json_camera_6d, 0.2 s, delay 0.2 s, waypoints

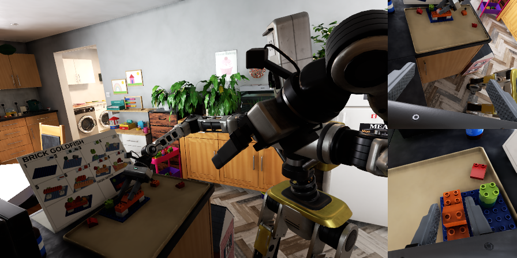R -263 259 800, -32 77 -55, -89 -5 45, 39. L 90 37 358, -35 52 78, 82 -23 52, 110. Base. Camera 1413, -7 -97 -25
{"right": {"position": [-0.263, 0.259, 0.800], "rotation": [-0.314, -0.637, -0.704, -0.893, -0.053, 0.446], "gripper": 0.039}, "left": {"position": [0.090, 0.037, 0.358], "rotation": [-0.449, -0.821, 0.353, 0.823, -0.227, 0.520], "gripper": 0.110}, "base": [0.000, 0.000, 0.000]}

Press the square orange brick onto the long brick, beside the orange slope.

{"right": {"position": [-0.262, 0.247, 0.801], "rotation": [-0.320, -0.624, -0.713, -0.895, -0.049, 0.444], "gripper": 0.039}, "left": {"position": [0.090, 0.036, 0.358], "rotation": [-0.448, -0.821, 0.353, 0.824, -0.226, 0.520], "gripper": 0.110}, "base": [0.000, 0.000, 0.000]}
